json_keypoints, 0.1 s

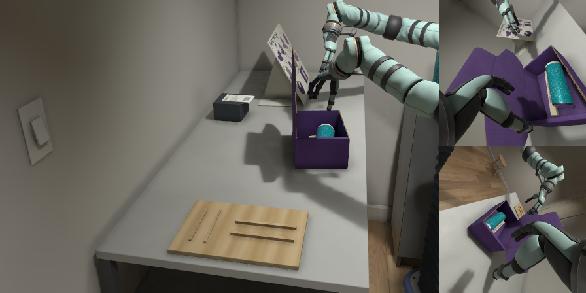R 557 -209 223, 30 0 -95, 9 100 3, 70, tips 12 -2 105, 18 80 105, 3 80 105. L 594 96 209, 23 -1 -97, -46 88 -11, 69, tips 13 2 105, 18 -80 105, 3 -80 105. Base. Camera 732 1378 666, 11 -90 -42, -99 -10 -5
{"right": {"points": [520.9, -209.5, 337.7, 552.7, -253.9, 221.8, 560.8, -164.6, 224.6], "thumb": [12.1, -1.9, 104.7], "index": [17.9, 80.5, 105.4], "middle": [3.5, 80.4, 105.3]}, "left": {"points": [566.6, 97.0, 325.7, 574.1, 135.7, 203.9, 614.8, 56.7, 214.2], "thumb": [12.8, 1.8, 104.6], "index": [18.2, -80.3, 105.4], "middle": [3.3, -80.2, 105.4]}, "base": [0.0, 0.0, 0.000]}

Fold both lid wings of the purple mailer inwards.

{"right": {"points": [552.9, -183.2, 347.6, 594.6, -225.1, 233.9, 592.5, -135.6, 235.4], "thumb": [12.2, -1.8, 104.7], "index": [17.8, 80.7, 105.3], "middle": [3.5, 80.3, 105.2]}, "left": {"points": [581.9, 116.3, 338.2, 607.5, 157.7, 219.7, 626.6, 70.1, 227.3], "thumb": [13.0, 1.9, 104.5], "index": [18.2, -80.8, 105.3], "middle": [3.4, -80.3, 105.4]}, "base": [0.1, 0.2, 0.000]}
